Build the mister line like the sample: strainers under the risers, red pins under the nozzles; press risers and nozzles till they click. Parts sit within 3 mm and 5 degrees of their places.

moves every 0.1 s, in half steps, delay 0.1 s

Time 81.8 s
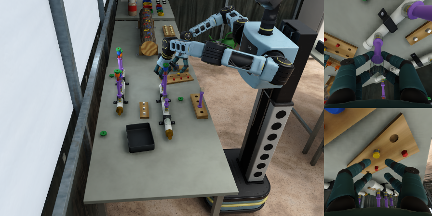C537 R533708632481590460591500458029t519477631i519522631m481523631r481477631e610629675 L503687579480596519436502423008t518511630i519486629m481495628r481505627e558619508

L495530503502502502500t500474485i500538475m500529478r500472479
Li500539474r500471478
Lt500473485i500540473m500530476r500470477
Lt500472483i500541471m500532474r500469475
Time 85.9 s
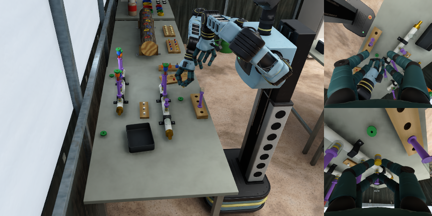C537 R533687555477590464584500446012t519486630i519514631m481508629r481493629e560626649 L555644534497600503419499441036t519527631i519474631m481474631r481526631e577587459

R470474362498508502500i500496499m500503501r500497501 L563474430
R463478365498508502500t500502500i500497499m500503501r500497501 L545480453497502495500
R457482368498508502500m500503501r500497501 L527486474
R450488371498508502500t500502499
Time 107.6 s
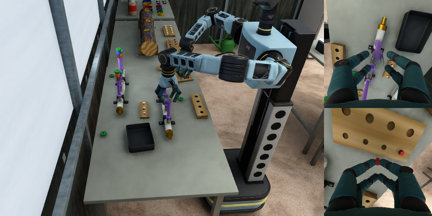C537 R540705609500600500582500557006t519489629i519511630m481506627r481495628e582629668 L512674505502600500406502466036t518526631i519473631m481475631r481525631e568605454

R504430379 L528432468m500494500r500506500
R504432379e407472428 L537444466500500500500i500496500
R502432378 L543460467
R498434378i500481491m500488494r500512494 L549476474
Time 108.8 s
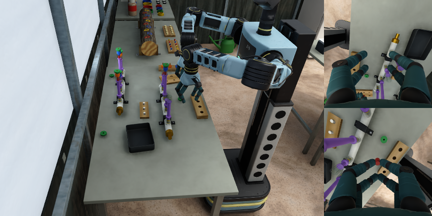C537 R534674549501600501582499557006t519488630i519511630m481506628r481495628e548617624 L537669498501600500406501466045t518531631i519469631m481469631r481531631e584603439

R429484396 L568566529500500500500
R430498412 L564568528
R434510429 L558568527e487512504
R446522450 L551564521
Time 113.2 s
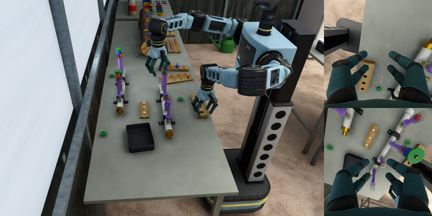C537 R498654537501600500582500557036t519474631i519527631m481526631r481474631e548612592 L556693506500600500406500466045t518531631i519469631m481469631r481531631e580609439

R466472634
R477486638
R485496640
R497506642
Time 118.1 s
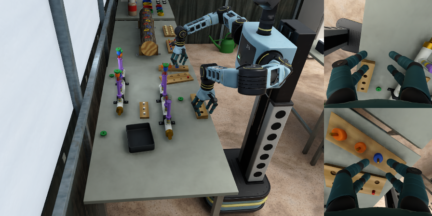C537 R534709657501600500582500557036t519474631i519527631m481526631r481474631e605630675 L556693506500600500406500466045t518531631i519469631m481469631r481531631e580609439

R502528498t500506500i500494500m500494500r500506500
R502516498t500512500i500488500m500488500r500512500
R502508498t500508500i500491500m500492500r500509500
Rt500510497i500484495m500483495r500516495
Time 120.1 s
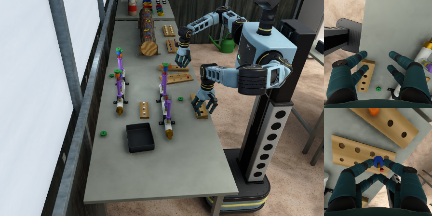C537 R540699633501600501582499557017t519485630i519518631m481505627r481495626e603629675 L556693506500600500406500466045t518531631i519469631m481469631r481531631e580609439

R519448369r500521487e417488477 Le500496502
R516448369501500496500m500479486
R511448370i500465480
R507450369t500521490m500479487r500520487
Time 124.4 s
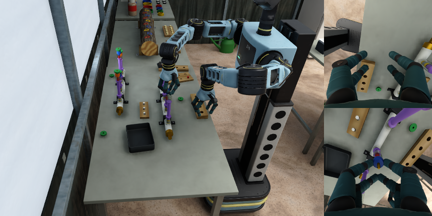C537 R514677522505600503582494557017t518485630i519518631m481505627r481495626e548621588 L556693506500600500406500466045t518531631i519469631m481469631r481531631e580609440

R501516504
R503522505
R502522502
R504520503
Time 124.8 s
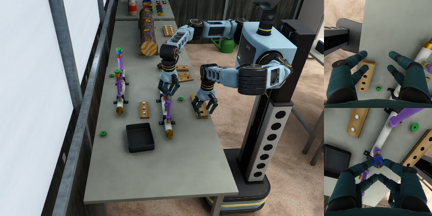C537 R514679523505600503582495557017t518484630i519517630m481505627r481495626e547622589 L556693506500600500406500466045t518531631i519469631m481469631r481531631e580609440

R504526501
R504534503t501521491i500464479m500478486r500521487
R502538502t501523490i500464478m500477485r500522486
R504538503t500525488m500476484r500523485
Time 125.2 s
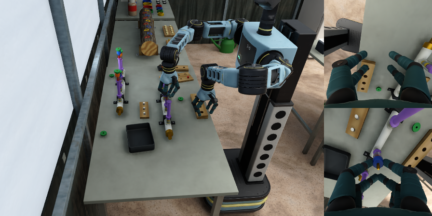C537 R514682523504600503582496557017t519484630i519517630m481505627r481495626e547624589 L557693506500600500406500466045t518531631i519469631m481469631r481531631e580609440

Rt500525487i500463477m500475482r500524483
R502536500t500526487i500462477r500525483
Rt500528485i500459474m500472478r500528479
Rt500530483i500456469m500468474r500531475
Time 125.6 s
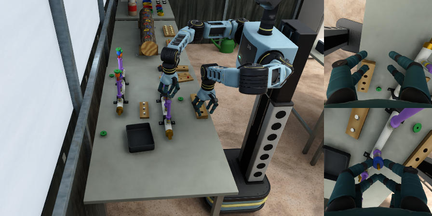C537 R514682523503600503582496557016t519485629i519517629m481505627r481495626e547624589 L557693506500600500406500466045t518531631i519469631m481469631r481531631e580609440

Rt500531482i500454466m500467471r500533472
Rt500532482i500453465m500466470r500533471
R504522503t500532481i500453463m500466469r500534470
R502506502
R502496502
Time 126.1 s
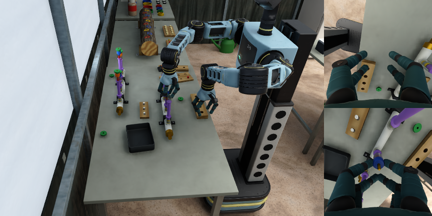C537 R514682523503600504582496557016t519485628i519517629m481505627r481495626e547624588 L557693506500600500406500466045t518531631i519469631m481469631r481531631e580609440

R502492502
R504492503
Rt500531482i500453464m500466471r500533471 L504498503500500502500
hold
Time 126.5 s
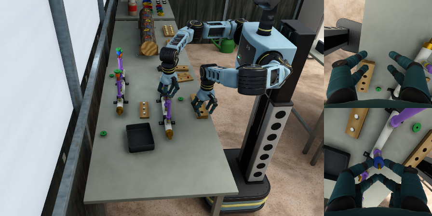C537 R514682523504600503582495557016t519485628i519518630m481505627r481495626e547624589 L556693506501600500406500466045t518531631i519469631m481469631r481531631e580609439

Ri500454465m500468472r500532473
Rt500530483i500454467m500468473r500531474
Ri500455467m500469474r500531475
Ri500455468m500469475
Rt500523489i500464479m500475483r500524483
Rt500508497i500486495m500491495r500509495
R504498501t500499500i500501500m500501500r500499500
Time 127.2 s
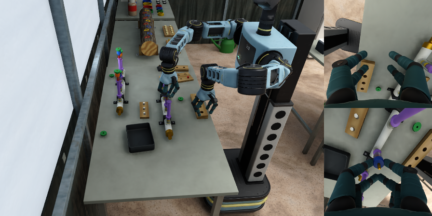C537 R514681523505600502582495557017t519485629i519518630m481505627r481495627e547624589 L556693506500600500406500466045t518531631i519469631m481469631r481531631e580608439

R504500503t500497500i500503500m500503500r500497500
R504498503t500496500i500505500m500504500r500496500
R502486500t500490501i500508500m500514502r500486502
R502468498500502500500t500490501i500506500m500516503r500484503
R508446501498504500500t500495501i500503500m500514503r500486503
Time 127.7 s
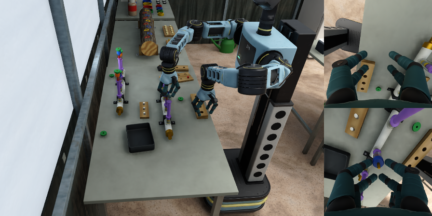C537 R514680522505600502582495557032t519476630i519525631m481514628r481486628e547623589 L556693506500600500406500466045t518531631i519469631m481469631r481531631e580609439

R515432507496504499500t500503501i500496500m500504502r500497502
R529434517496504497500
R543446532496504497500t500504500r500502501
R557472555496506497500t500503499i500495499m500495499r500504499
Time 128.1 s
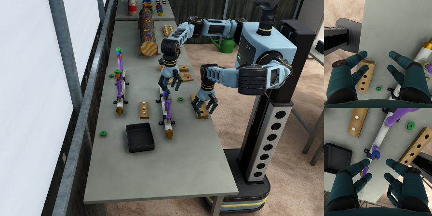C537 R516671523505600501583495556031t519476631i519524631m481522631r481479630e547619592 L556693506500600500406500466045t518531631i519469631m481469631r481531631e580609440

R567494577494508497500t500511497i500484495m500483495r500516495
R574516597493510495500t500503499i500495499m500495499r500505499
R574532609493510495500t500509498i500488496m500488496r500512496
R570542616493512495500t500495502i500507503m500509503r500491503
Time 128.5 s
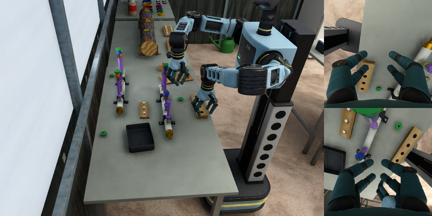C537 R526668534506600497585497552013t519484629i519513628m481512628r481488628e546617608 L556693506500600500406500466045t518531631i519469631m481469631r481531631e580609439

R564550619491512494500
R558554620489514492500m500510503r500490503e545530636
R553556621489514492500e559530635
R549556623489514492500i500502500e574528631
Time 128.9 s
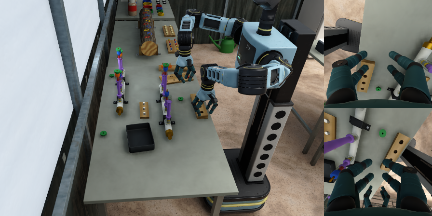C537 R536676553507599491589498546023t519480631i519519631m481519631r481481631e550622632 L556693506500600500406500466045t518531631i519469631m481469631r481531631e580609439

R544556626489516494500
R540556627487518494500
R536556626487518494500
R532556628487518496500
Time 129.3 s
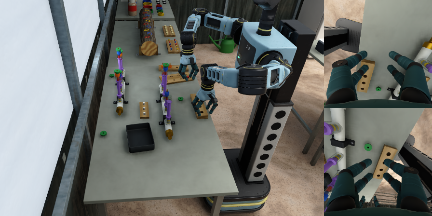C537 R543685574509598483592498538025t519479631i519520631m481520631r481480631e564627655 L556693506500600500406500466045t518531631i519469631m481469631r481531631e580609439

R528556627487520496500
R524554628485520495500
R520552628484522497500
R516550623484522497500
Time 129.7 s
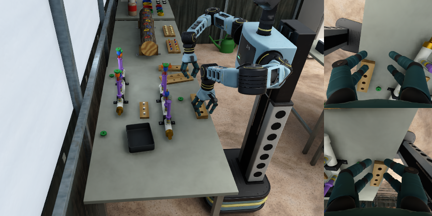C537 R548695595510596472596498528025t519479631i519521631m481520631r481480631e588630671 L556693506500600500406500466045t518531631i519469631m481469631r481531631e580609439

R512548614484520499500
R509542599486518499500
R506536582488516500500
R505530564492512501500
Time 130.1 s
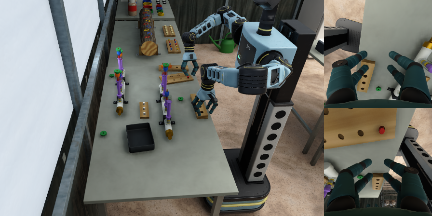C537 R549703614507592461599499516025t519479631i519521631m481520631r481480631e607629675 L557693506500600500406500466045t518531631i519469631m481469631r481531631e580609439

R502524547494510501500
R501520529
R501514516498504500500
hold
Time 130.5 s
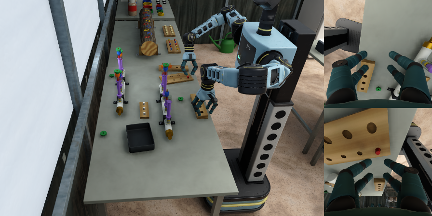C537 R550708624504590457600500510025t519479631i519521631m481520631r481480631e612628676 L556693506500600500406500466045t518531631i519469631m481469631r481531631e580609439

R502502502
hold
hold
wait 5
R501498494
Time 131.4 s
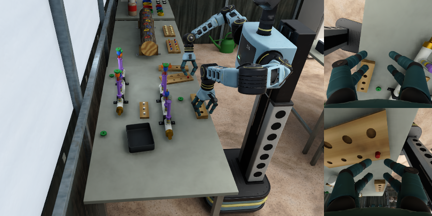C537 R550709625504590456600500509025t519479631i519521631m481520631r481480631e612628676 L556693506500600500406500466045t518531631i519469631m481469631r481531631e580609440

hold
hold
hold
hold
R500510498
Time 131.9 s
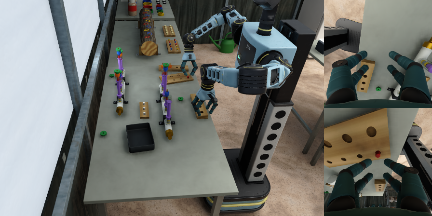C537 R549709624504590456600500509025t519479631i519521631m481520631r481480631e612628676 L556693506500600500406500466045t518531631i519469631m481469631r481531631e580609440

R500520498
R500526498
R502524500t500505500i500495500m500495500r500505500
R502518500
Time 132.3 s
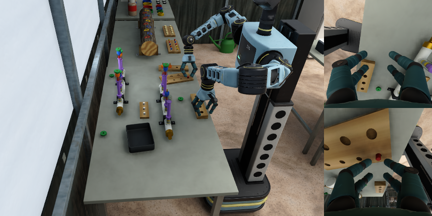C537 R549712624504590456600500509025t519479631i519520631m481520631r481480631e610629675 L556693506500600500406500466045t518531631i519469631m481469631r481531631e580609440

Rt500505500i500495500m500495500
Rt500505500i500495500m500495500r500505500
R502502498t500504499i500495498m500494498r500505498
Rt500514494i500480491m500480491r500520491
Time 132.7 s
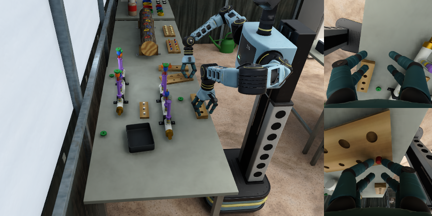C537 R549714624504590456600500509013t519485631i519514631m481514631r481486631e610629675 L556693506500600500406500466045t518531631i519469631m481469631r481531631e580609440

R502500498t500522489i500469482m500468481r500531482
R502490498t500516493i500477488m500480489r500520489
R500478498t500508497i500487494m500492496r500508497
R493468493t500504499i500492497m500497499r500503499
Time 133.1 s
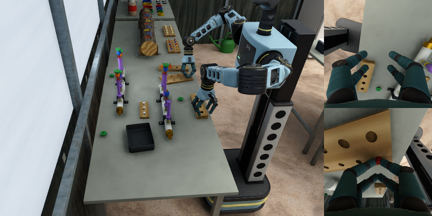C537 R549713624504590456600500509006t519489630i519511630m481505628r481494627e610629675 L556693506500600500406500466045t518531631i519469631m481469631r481531631e580609440

R480460484m500498499r500502499
R461450471i500492497
R443438455t500504498i500493497m500498499r500502499
R427430444t500504499i500493498r500502500
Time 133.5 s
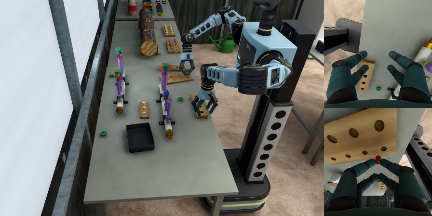C537 R545706621504590457600500509008t519488630i519512630m481506628r481493628e608629675 L557693506500600500406500466045t518531631i519469631m481469631r481531631e580609440

R418424434i500494498
R415422430e408500479
R415420428i500493497e403492472
R416420426i500494498m500499500r500501500e402486466
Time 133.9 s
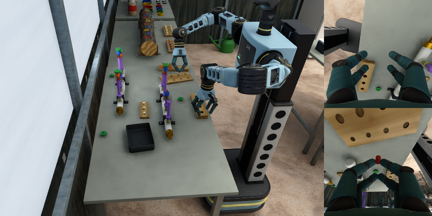C537 R531694610504590457600499509008t519488631i519512630m481506628r481493629e596630673 L556693506500600500406500466045t518531631i519469631m481469631r481531631e580609440

R418422424t500503499e404484458
R421422421r500501499e405482450
R423422417t500505498i500492497m500497499r500503498
R427424412
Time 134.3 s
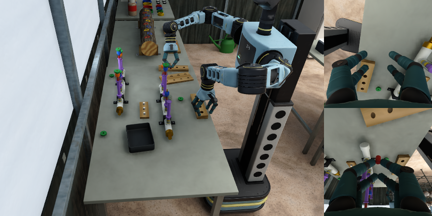C537 R517681598505590457600499509008t519488631i519512630m481507629r481493629e579628666 L556693506500600500406500466045t518531631i519469631m481469631r481531631e580609440

R431424410i500491497m500496499r500504499
R434424405t500506498i500490496m500495498
R440426402r500505498
R448428395t500505498i500491496m500496498r500504498
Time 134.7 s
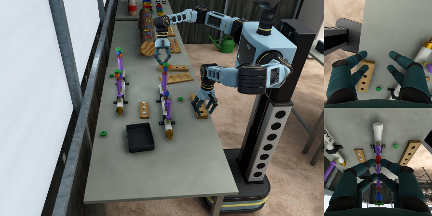C537 R504668582505590457600499509007t519488630i519512630m481506629r481493629e564624655 L556693506500600500406500466045t518531631i519469631m481469631r481531631e580608440

R455432390i500492497m500497499r500503499
R464436386t500504499i500493497m500498499r500502499
R475440382i500493498
R485446377i500494498m500499499r500501499e464466396
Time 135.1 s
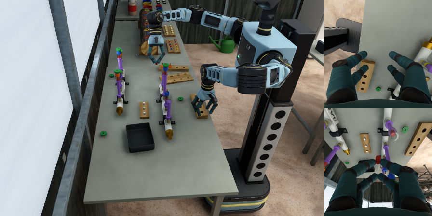C537 R497657564505590457600499509008t519488631i519512630m481506629r481493629e553619639 L556693506500600500406500466045t518531631i519469631m481469631r481531631e580608440

R496452373t500503499m500499500r500501500
R509460372i500495498m500501500r500499500
R519468369t500502499i500496498
R530478369m500501500r500499500
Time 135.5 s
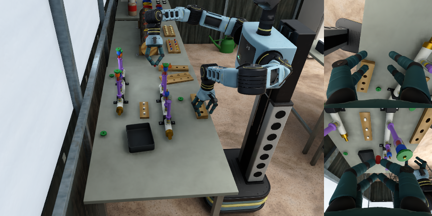C537 R496649542505590457600499509008t519488631i519512631m481507629r481492629e548613621 L556693506500600500406500466045t518531631i519469631m481469631r481531631e580609440

R539488371
R547498372t500504499i500492497m500497499r500503499
R553506377t500506498i500489496m500494498r500506498
R555518386t500507497i500488495m500493497r500507497
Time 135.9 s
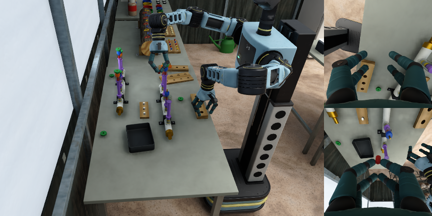C537 R502647520504590457600499509008t519488631i519512630m481507629r481492629e547611605 L556693506500600500406500466045t518531631i519469631m481469631r481531631e580609440

R555528398t500507498i500490496m500495498r500505498
R550538415t500505498i500492497m500497499r500503499
R542544434i500493497m500498499r500502499
R530544457t500504499i500494498m500499500r500501500
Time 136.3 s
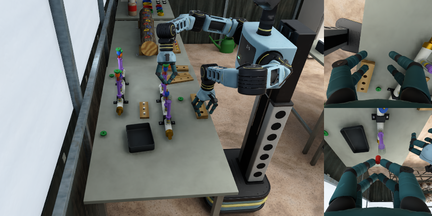C537 R511652503504590457600500509007t519488631i519512630m481506629r481493629e548612592 L557693506500600500406500466045t518531631i519469631m481469631r481531631e580609440

R521542473t500502499i500496498m500501500r500499500
R512532488
R507524495
R504514501
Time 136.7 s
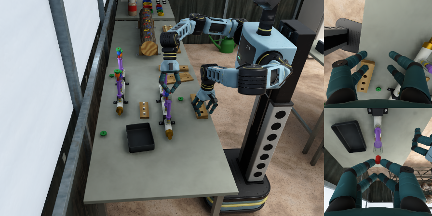C537 R514659498504590457600500509008t519488631i519512630m481507629r481492629e548615589 L556693506500600500406500466045t518531631i519469631m481469631r481531631e580609440

hold
Rt500504499i500494498m500499500r500501500
Rr500502499
Rm500498499
Rm500499500r500501500
hold
Rt500502499i500495498
R503498507m500501500r500500501
Ri500495499m500500499
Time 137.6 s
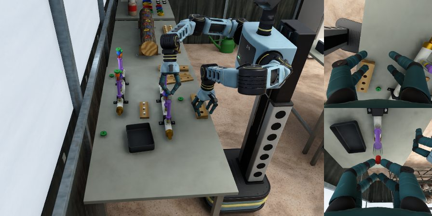C537 R514660497504590457600500509008t519488631i519512630m481507629r481492629e548616589 L556693506500600500406500466045t518531631i519469631m481469631r481531631e580609439

R503498507m500500499
hold
hold
hold
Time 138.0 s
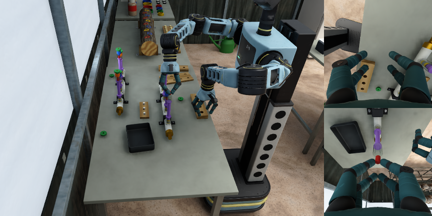C537 R514660498504590457600500509008t519487631i519512631m481507629r481492630e548616590 L556693506500600500406500466045t518531631i519469631m481469631r481531631e580609439

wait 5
R502504502
R502508502
R502514502
R502516502
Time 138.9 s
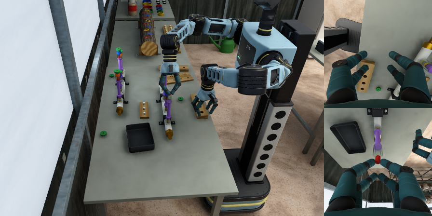C537 R514661498504590457600500509008t519487631i519512631m481507629r481492630e548616590 L556693506500600500406500466045t518531631i519469631m481469631r481531631e580609439

R504514503
R504510503t500502500i500496499m500500501
R504506503t500501500i500499500m500500501
R502504502t500499500i500501500m500501500r500499500
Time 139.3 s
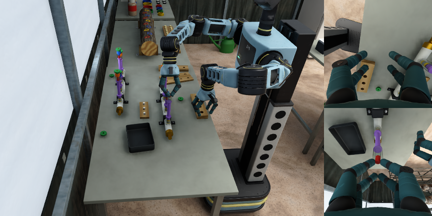C537 R514664498504590457600500509009t519487631i519512631m481508629r481492630e548617590 L556693506500600500406500466045t518531631i519469631m481469631r481531631e580609439

Rt500497500i500503500m500503500r500496500
R503500505t500495500i500505500m500505500r500494500
R505492515500498500500t500493500i500507500m500509501r500490501
R506484532502496500500t500495500m500509501r500491501
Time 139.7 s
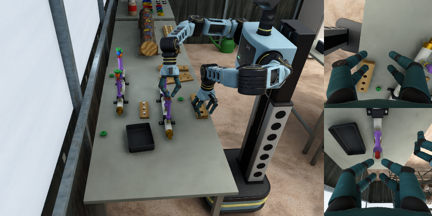C537 R514664498504590457600500509017t519483631i519516631m481511629r481488630e548618590 L556693506500600500406500466045t518531631i519469631m481469631r481531631e580609439

R514472557506494501500
R524464582508490501500t500496500i500505500m500508501r500493500
R534460604512488500500t500494500i500507500m500509501r500492500
R544462618512486500500
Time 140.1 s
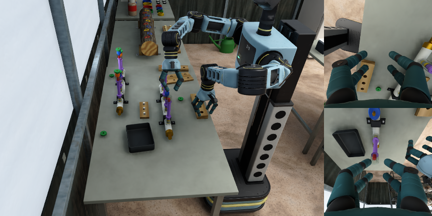C537 R517659510505592460599500514030t519476631i519523631m481522631r481477631e546614602 L556693506500600500406500466045t518531631i519469631m481469631r481531631e580609439

R551468625514484501500e511468608 L499498508
R552476629514484502500 L498498514
R551484633514484502500 L493498525
R549492637514484501500 L490500535
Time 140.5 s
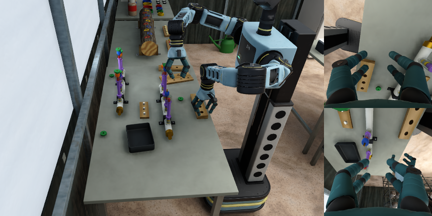C537 R524655528506594466598501521037t519474631i519527631m481526631r481474631e548610616 L556693507500600500406500466045t518531631i519469631m481469631r481531631e579608440

R544500638514486501500 L483504548
R538506637514486501500 L480508557
R532514638512486502500 L478516567
R526518639512486502500 L477522573
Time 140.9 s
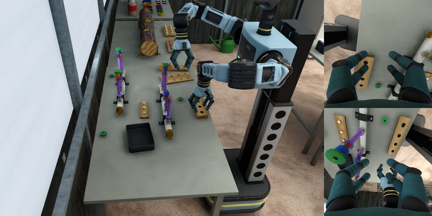C537 R531655551507596473596501528037t519474631i519527631m481526631r481473631e553609635 L553694515500600499406500466045t518531631i519469631m481469631r481531631e573608447

R522524640512486502500 L474526577
R516526639514486502500 L474528579
R510530636514486502500 L474528577
R506534635512488502500e571522570 L474528577
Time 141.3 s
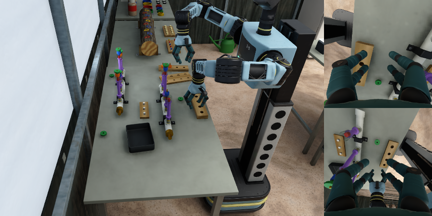C537 R534659575507598480593501536037t519474631i519527631m481526631r481473631e563613652 L548699528500600499406500466045t518531631i519469631m481469631r481531631e564611459

R502536635512488502500 L472526576
R498538634511488504500 L472524576
R494542633511488504500 L472522576e478522579
R490546632511488504500 L474520579
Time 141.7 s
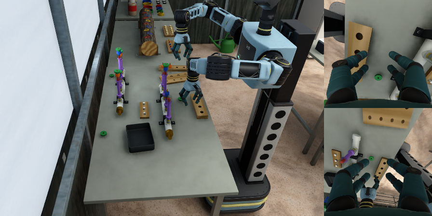C537 R533666600506599486590501543037t519474631i519527631m481526631r481473631e579619666 L542704543500600499406500466045t518531631i519469631m481469631r481531631e557616475

R486548632509490504500 L472518578
R484550631509490504500 L472516576
R483554629509490504500 L473514572
R479558626511490504500 L476512567
